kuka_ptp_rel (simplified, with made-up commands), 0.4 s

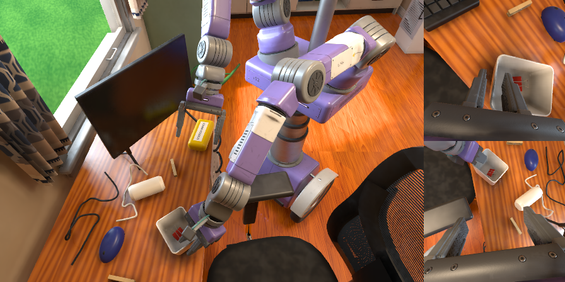R joints -20 39 2 104 118 -20 26, 554 18 220, 52 19 -83, 65 -72 24, 94. L joints -7 79 -38 48 55 30 138, 737 176 54, 54 -17 -82, -10 -99 13, 28. Torso joints 213. Camera 805 412 742, -39 -51 -76, -75 66 -6

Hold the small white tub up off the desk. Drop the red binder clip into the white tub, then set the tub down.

R: PTP_REL {A1 0.05, A2 0.04, A3 -0.01, A4 -0.01, A5 -0.02, A6 0.05, A7 -0.01}
R: GRIP(94.0)
L: PTP_REL {A1 -11.10, A2 -15.12, A3 -2.90, A4 25.49, A5 5.24, A6 -7.01, A7 -3.16}
L: GRIP(68.4)
